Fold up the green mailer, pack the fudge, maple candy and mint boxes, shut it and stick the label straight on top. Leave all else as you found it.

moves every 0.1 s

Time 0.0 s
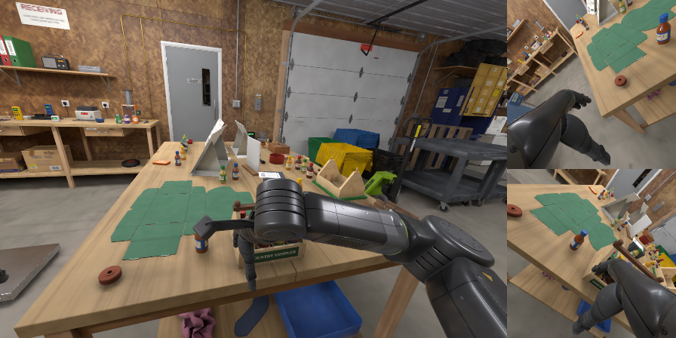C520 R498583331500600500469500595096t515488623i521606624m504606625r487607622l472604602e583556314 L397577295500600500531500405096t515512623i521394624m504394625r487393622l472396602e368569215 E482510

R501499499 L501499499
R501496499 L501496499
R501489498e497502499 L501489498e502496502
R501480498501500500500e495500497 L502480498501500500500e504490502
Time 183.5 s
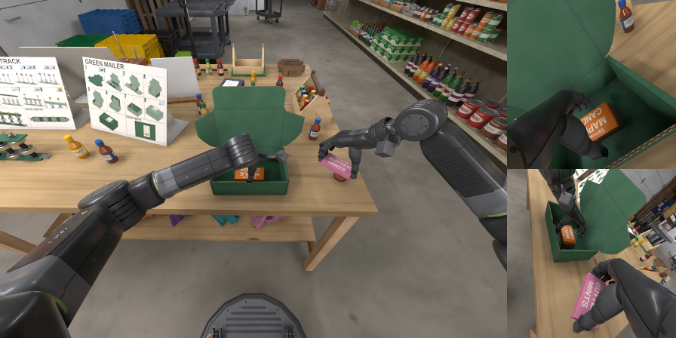C548 R560601346499600499428500570087t515490623i521591625m504592625r487593622l472588609e620582272 L497625359500600500494500400086t515504624i521403626m504403625r488402622l472404606e423589302 E500546

L499484499
L499472499
L498458498
L490452492502500500500
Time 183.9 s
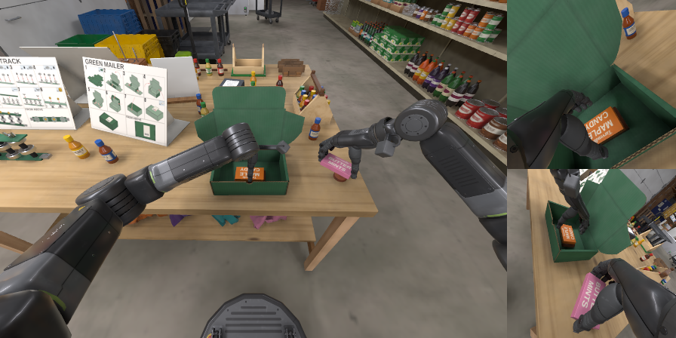C548 R560601346499600499428500570087t515490623i521591625m504592625r487593622l472588609e620582272 L496615359500600500494500400086t515504624i521403626m504403625r488402622l472404606e423585304 E500546

L478457484506500500500
R488499500500497500500 L464470479506500495500e458495487
R467500502500492500500 L454483480502501486500e442504473
R450500505501487500500 L448493482498501479500e434510459
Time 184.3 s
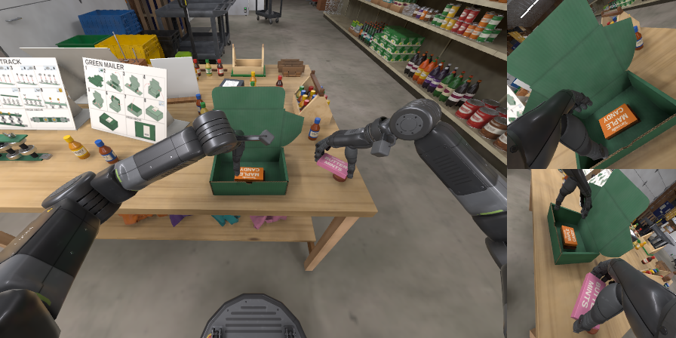C548 R555601346499600499425500567087t515490623i521591625m504592625r487593622l472588609e617583276 L485602352508599507494507400086t515504624i521403626m504403625r488402622l472404606e408583300 E500546

R443501505501485499500 L446498484496501476500
R445500505501485499500 L447497484497501476500
R447501504500486500500 L449497484497501476500
R447501505500486500500 L448497487497501477500
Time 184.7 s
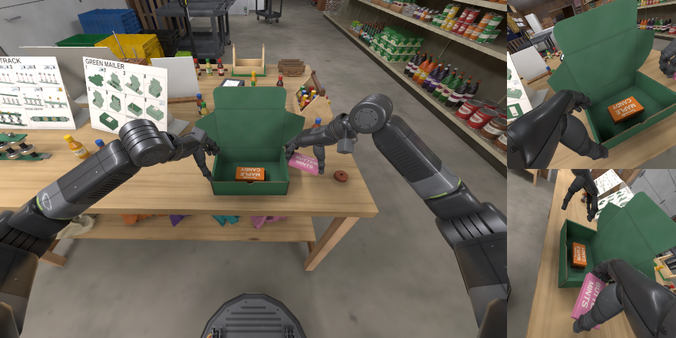C548 R534602349500600499413500550087t515490623i521591625m504592625r487593622l472588609e604586288 L466601346539592502494505400086t515504624i521403626m504403625r488402622l472404606e384585277 E500546

R447501505501486500500 L449496494497501478500
R446501505501485500500 L449495504498501481500
R446501505501485500500 L452495515499501484500
R447501505501485500500 L456495524499500487500
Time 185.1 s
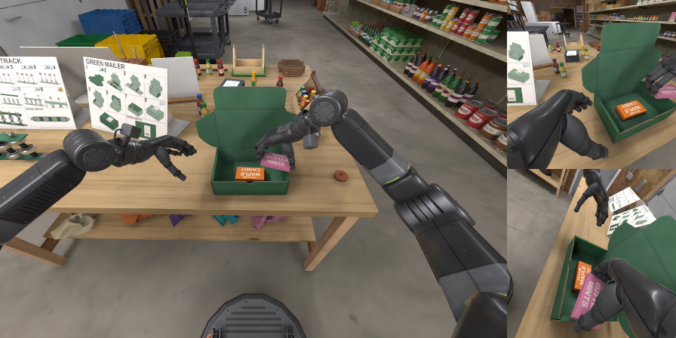C548 R512603351500600499405500532087t515490623i521591625m504592625r487593622l472588609e589586300 L447599347562579499494504400086t515504624i521403626m504403625r488402622l472404606e372580260 E500546

R447501505501485500500t499516504r501499500 L459496528499500489500
R459500504501489501500 L469496523499500492500
R479499501501494501500 L485497511500500496500
L498498501
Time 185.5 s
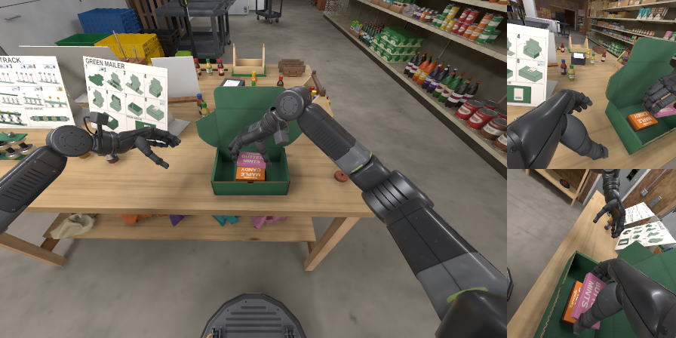C548 R496604353500600500401500516088t514489623i521591625m504592625r488594622l472588609e575584305 L435598356571570498494503400086t515504624i521403626m504403625r488402622l472404606e373581259 E500546

Rt500516504
L502499498500500500500
hold
hold
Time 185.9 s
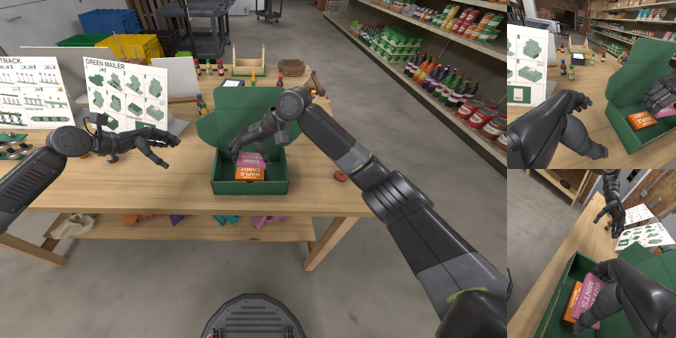C548 R496604353500600500401500516088t514489623i521591625m504592625r488594622l472588609e575585305 L435598356571570498494503400086t515504624i521403626m504403625r488402622l472404606e372581260 E500546

hold
Rt501516504
hold
R502498498 L501498499
hold
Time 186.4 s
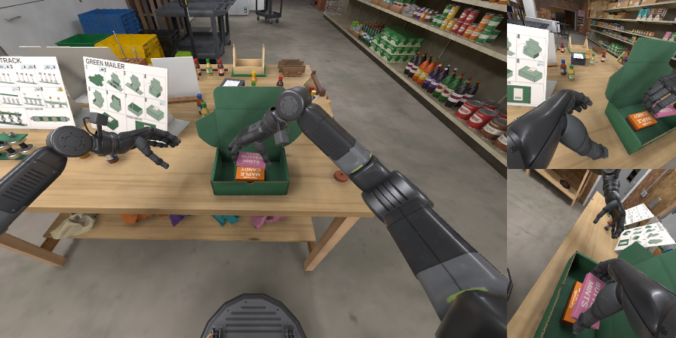C548 R496604353500600500401500516088t515489623i521591625m504592625r488594622l472588609e575585305 L435598355571570498494503400086t515504624i521403626m504403625r488402622l472404606e372581260 E500546

hold
hold
R498511505499493500500
R495525510498487500500
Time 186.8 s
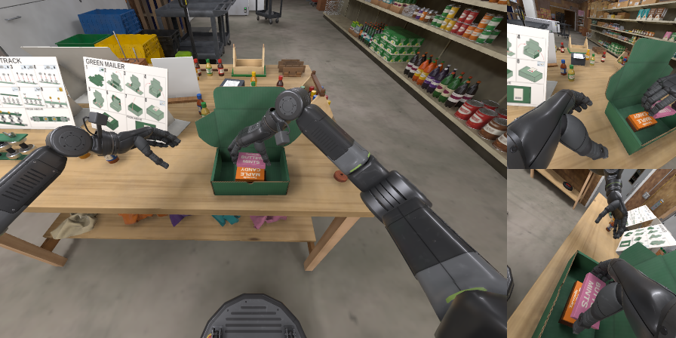C548 R495606354500600499401500511088t515489623i521591625m504592625r488594622l472588609e574585306 L435598356571570498494503400086t515504624i521403626m504403625r488402622l472404606e372581260 E500546

R494537509498488500500
R497540504
R500533500
R502521498
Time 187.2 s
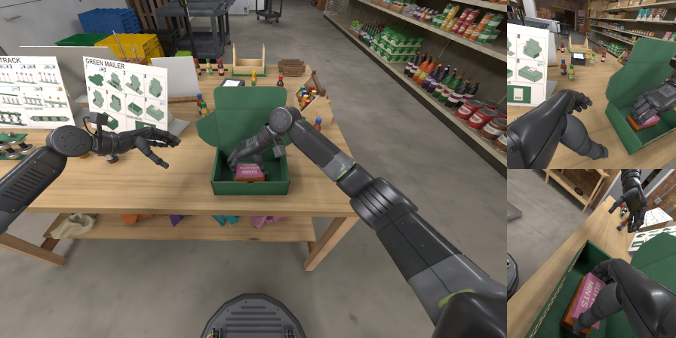C548 R494621355500600498400500503088t515489623i521591625m504592625r488594622l472588609e570589304 L435598355571570498494503400086t515504624i521403626m504403625r488402622l472404606e373581259 E500546

R501509498
R501503499
hold
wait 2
R501499499500499500500t500508502i500495500m500498500
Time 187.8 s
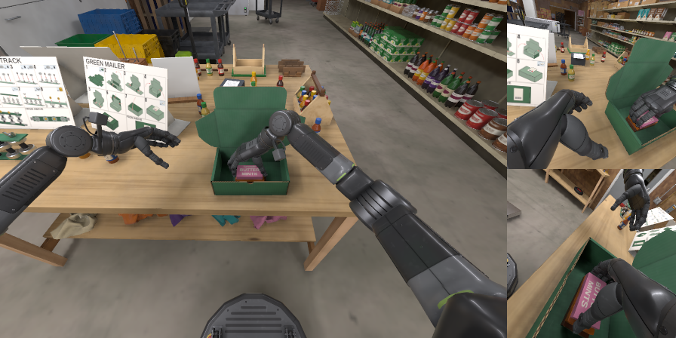C548 R494622356500600498400500503088t515489623i521591625m504592625r488594622l472588609e570590304 L435598356571570498494503400086t515504624i521403626m504403625r488402622l472404606e373581260 E500546

Rt500499500i500499500m500499500r500499500
Ri500501500m500501500r500501500l500501500
Rt500499499i500502500m500502500r500502500
Rt500499499i500503500m500503500r500503500l500503499
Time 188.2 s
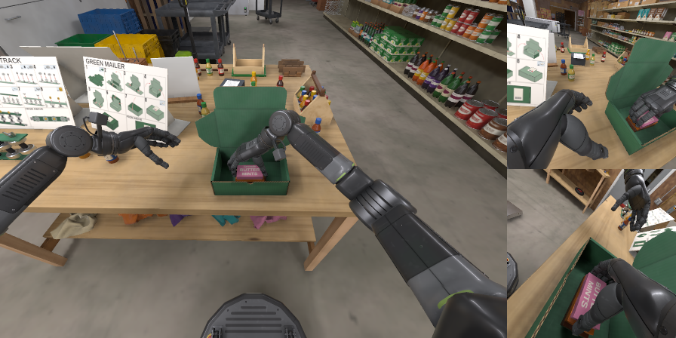C548 R494622356500600498400500502091t515487623i521593625m504593625r488594622l472590609e570590304 L435598356571570498494503400086t515504624i521403626m504403625r488402622l472404606e373581260 E500546

Rt500498499i500503500m500503500r500504500l500503499
Rt500493496i500509500m500512500r500509500l500510495
Rt500492495i500515496m500515498r500513498l500516492
Rt500495497i500512496m500512498r500512498l500515492
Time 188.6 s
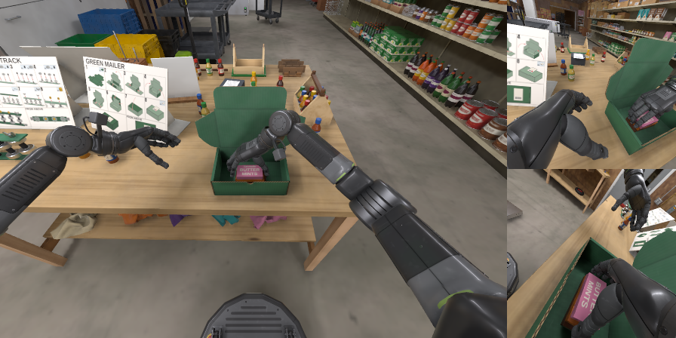C548 R494622355500600498400500502096t515481619i521603625m504605625r488604621l473598606e570590304 L435598356571570498494503400086t515504624i521403626m504403625r488402622l472404606e372581260 E500546

Rt500501500i500507497
R501498499t500503503
Rt500504502
R501497499l500501499
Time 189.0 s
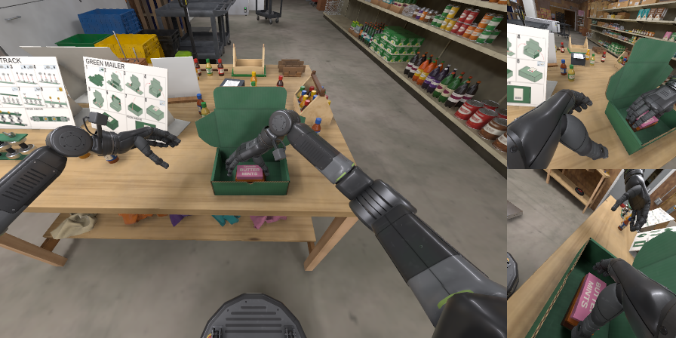C548 R494622355500600498400500502096t515482620i521610622m504610623r488611620l472608600e570590304 L435598356571570498494503400086t515504624i521403626m504403625r488402622l472404606e372581260 E500546

hold
hold
R501498499l499503498
R501492499500501500500
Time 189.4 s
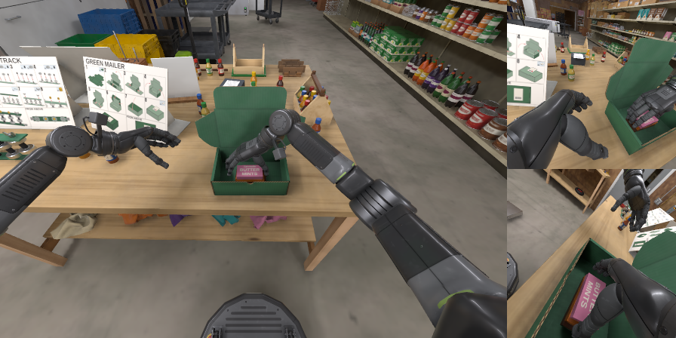C548 R494622355500600498400500502096t515484620i521610622m504610623r488611620l473606601e570590304 L435598356571570498494503400086t515504624i521403626m504403625r488402622l472404606e372581260 E500546

R501484499
R501476499500505500500
R501471499500512500500
R501475499500514500500
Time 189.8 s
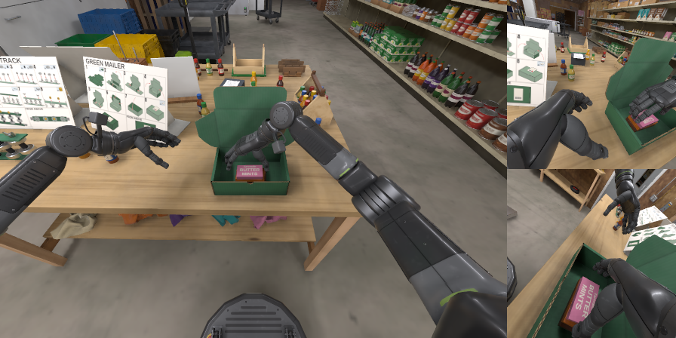C548 R494614355500600498400500510096t515484620i521610622m504610623r488611620l472608600e571588305 L435598356571570498494503400086t515504624i521403626m504403625r488402622l472404606e373581260 E500546

R501486499
R501495500
hold
hold
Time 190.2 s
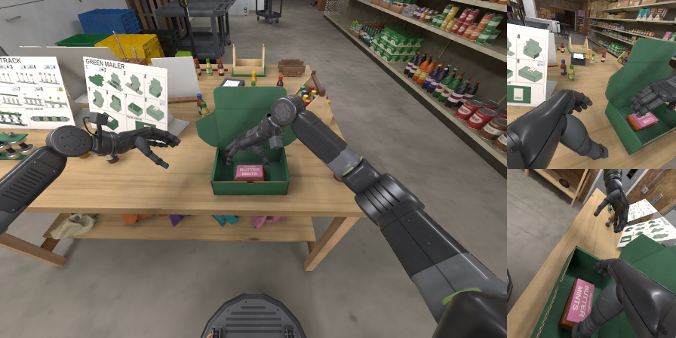C548 R494611356500600498401500517096t515484620i521610622m504610623r488611620l472608600e572587305 L435598356571570498494503400086t515504624i521403626m504403625r488402622l472404606e372581260 E500546

R501498498501511500500t500501501i500499501m500498501r500495502l500495504 L503499508500500497500
R501496498501523500500t500506503i500493503m500492502r500490502l500493504e511503496 L504499517501500494500
R501496499501529500500t500510504i500489504m500488502r500488501 L506499523501501492500
R501496500500530500500t500510503i500489503m500490501r500495500l500495503 L505499524501501492500
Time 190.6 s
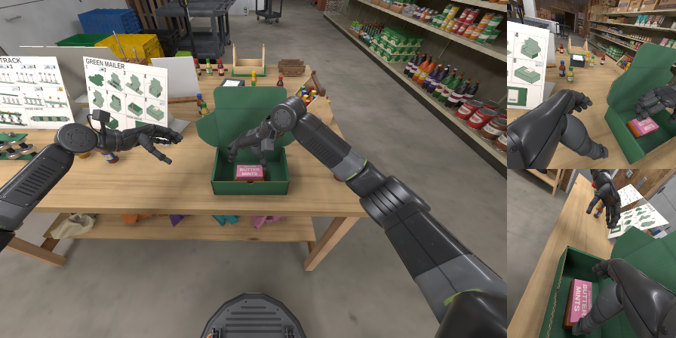C548 R494610356500600499409500540096t515489623i521604624m504603625r488602622l472602603e575588304 L436598361575566498494504400086t515504624i521403626m504403625r488402622l472404606e376584264 E500546

R501497499500530500500t500505501i500495501m500499500r500496500l500496502 L505499524500500492500
R501497500500530500500t500504501i500494501m500499500 L505500523500500493500
R501498501501529500500t500502500i500499500m500498500r500498500l500501499 L505499523501500493500
R501500502501529500500t500511502i500496501m500496501l500501500 L506500523501500492500
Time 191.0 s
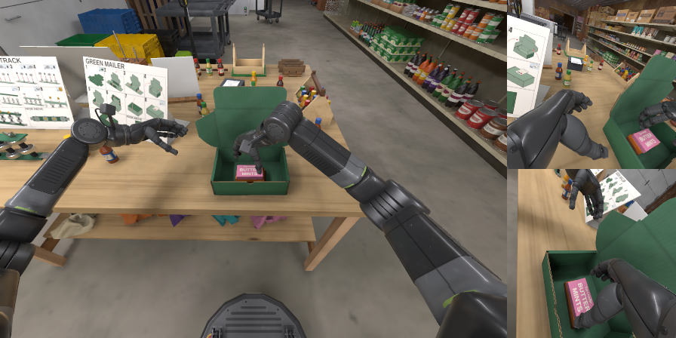C548 R494609356500600499433500574086t515496625i521596626m504599625r488598622l472598605e575590303 L438598371582557498493505400086t515504624i521403626m504403625r488402622l472404606e383589273 E500546

R502502502500529500500t500521501i500492501m500494500 L506500523501500492500
R501502503500529500500t500498499i500502499m500501500l500498501 L506500523501500493500e518502521
R502504504500529499500m500502500 L505499523501500494500
R501509504500529499500i500506499 L506500523502500495500
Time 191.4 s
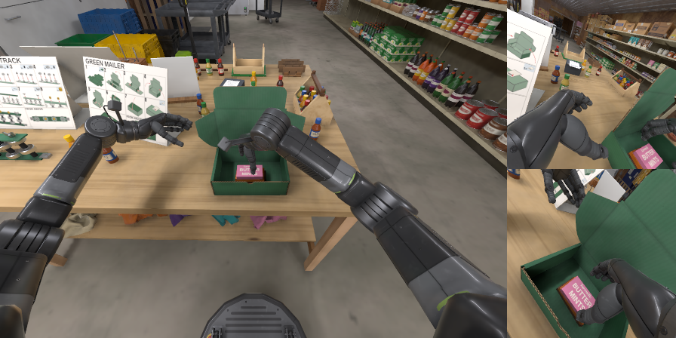C548 R494610358500600500467500594080t515501625i521596626m504597625r488598622l472598606e569592303 L440598381588548498494507400086t515504624i521403626m504403625r488402622l472404606e391590281 E500546

R502524504500524499500 L508502522502500496500
R501537502501517500500 L509502522502500496500
R502542501501508500500 L509501522503500497500
R501538499e501514491 L509501522503500497500
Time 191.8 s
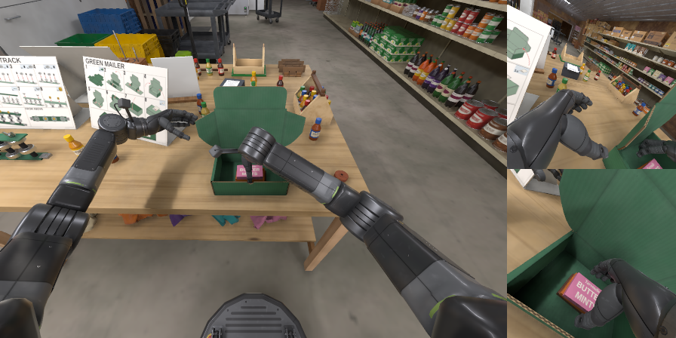C548 R495623359500600500492500600086t515496624i521597626m504597625r488598622l472598606e565598300 L443599390590543498493510401086t515504624i521403626m504403625r488402622l472404606e400590289 E500546

R501530499 L509502522503499498500
R501522499500500500500 L509502520502499498500
R501512499 L506501512502500499500
L503500505
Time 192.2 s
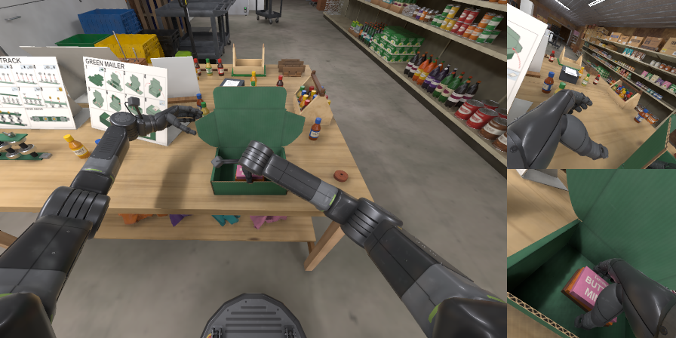C548 R494630360500600502492498600086t515496624i521597626m504596625r488598622l472598606e565600298 L445600398592540500494514401086t515504624i521403626m504403625r488402622l472404606e408586298 E500546

Rt500501501
Rm500502501
hold
hold
Rm501503501
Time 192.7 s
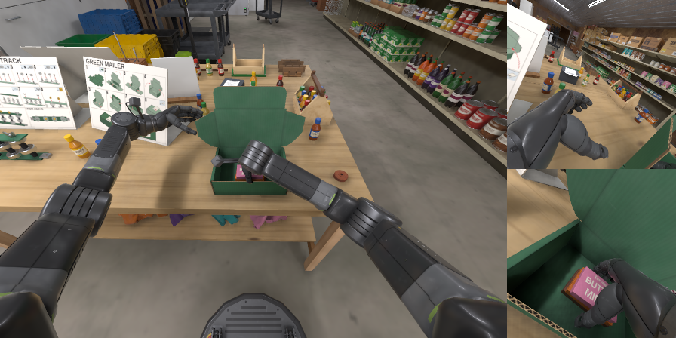C548 R494630360500600501492499600086t515496625i521597626m504596625r488598622l472598606e565600299 L445600399591540500494514401086t515504624i521403626m504403625r488402622l472404606e409586298 E500546

Rm501504501 L500499500
hold
hold
hold
Rm501505502 L511499496499501500500
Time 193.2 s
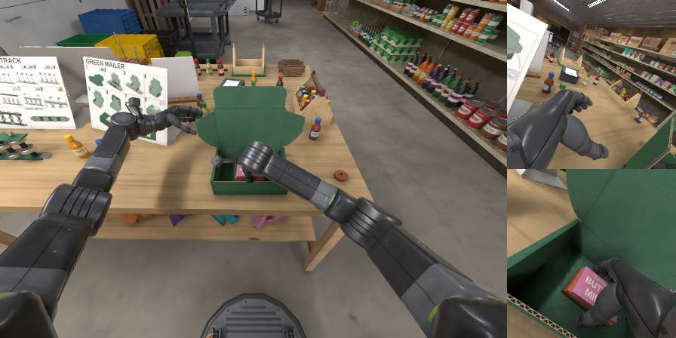C548 R495630360500600501492499600086t515496625i521597626m504596625r488598622l472598606e565600299 L445600399591541500494514401086t515504624i521403626m504403625r488402622l472404606e409586298 E500546

Rt501501500 L521500491499502500500
L527501488499502500500
Rm501506501 L526501487499503500500
L521503482496508500500
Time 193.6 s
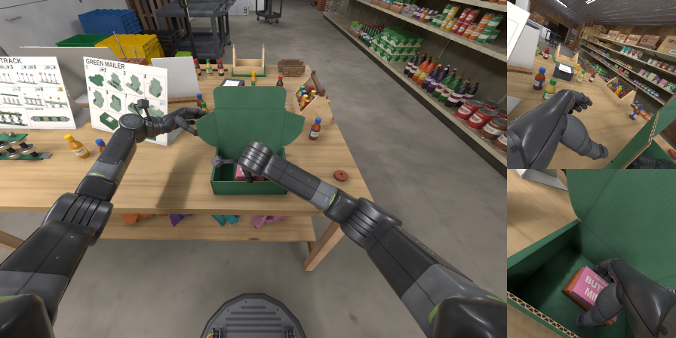C548 R494630360500600502492498600085t515496624i521597626m504596626r488598622l472598606e565600299 L454601395591540497491513401086t515504624i521403626m504403625r488402622l472404606e408591295 E500546

Rt501501500 L516505477494512501500
L514506474492508501500
Rm500506501 L516506474491501502500e481508481
L517504480493491501500
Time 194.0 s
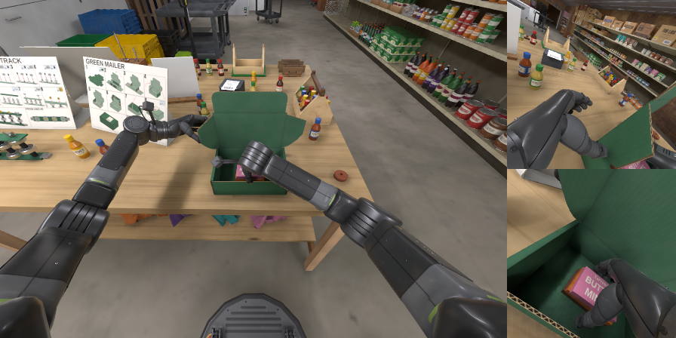C548 R494630360500600502492498600086t515496624i521597626m504596626r488598622l472598606e565600299 L460603385590541485482503402084t514501625i521403626m504403625r488402622l472404606e404593291 E500546

Rm501507500 L518499487497485501500t502503499
L518496494499481500500t502504499
Rm501507500 L519494501500481500500t503504499
Rm501507500 L520494509500481499500t503504500
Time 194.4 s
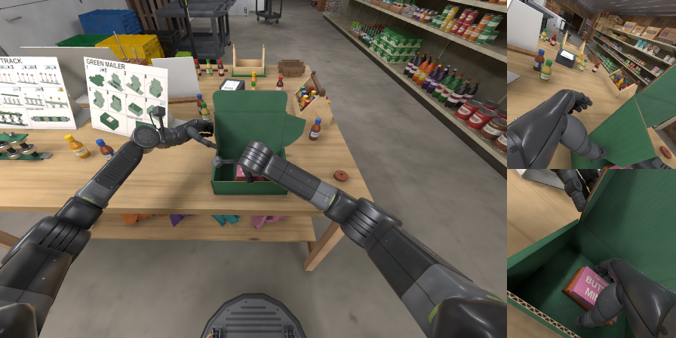C548 R495630360500600502492498600086t515497624i521597626m504597625r488598622l472598606e566600299 L466603382591542504505499400086t513504624i521403625m504403625r488402622l472404606e397595284 E500546

L520495516501482499500t504502500
L519497524501485499500
L517499527501489500500t505499501
Rm500505501 L511500521500493500500t504497501
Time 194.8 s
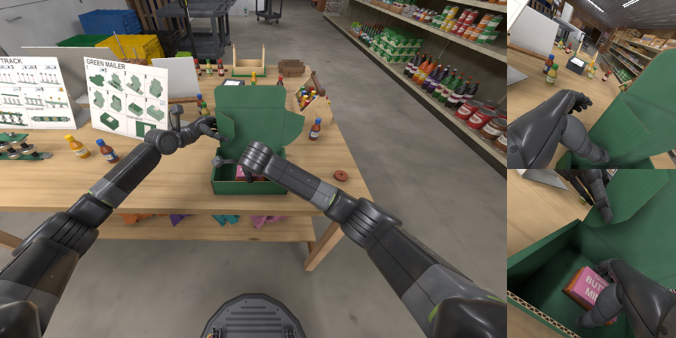C548 R495630360500600501492499600086t515497624i521597626m504599625r488598622l472598606e565600299 L473602390589541522524500403091t515508623i521403625m504403625r488402622l472403606e401596287 E500546

Rm500504501 L503500508500497500500
L493499489500503500500t502494501
L484498475500508501500
Rt501500500m500504501 L475496472500511503500t500495501
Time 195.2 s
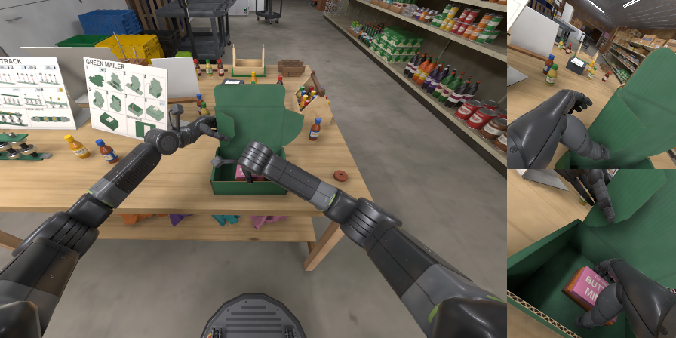C548 R494630360500600502492498600086t515497624i521597626m504599625r488598622l472598606e565600299 L471602387589541519521500402088t518505624i521403625m504403625r488402622l472403606e398595285 E500546

L470493478500513506500t499496501
Rt502500500m500503501 L467491483499514507500t499498500
L468491487499513507500t498501500
L479493492500508505500
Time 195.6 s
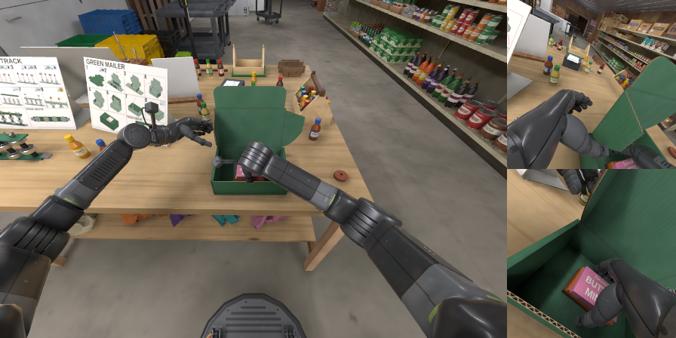C548 R494630360500600502492498600087t515496624i521597626m504598625r488598622l472598606e565600299 L459600379587548503504500400084t516502625i521403625m504403625r488402622l472403606e390590281 E500546

Rm500503501 L492496497
Rt502500501
hold
hold
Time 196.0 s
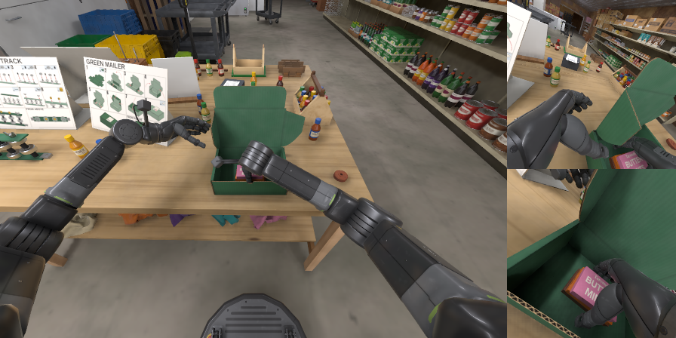C548 R494630360500600502492498600086t515496625i521597626m504598625r488598622l472598606e565600299 L457599378587550501501500400086t515503625i521403625m504403625r488402622l472403606e389589280 E500546

Rm500503501
Rt501503500i500498500m500501500l500505498
Rt501509501i500495501m500498500l500501500 L501500501
Rt501516501i500492501m500496500
L501500501
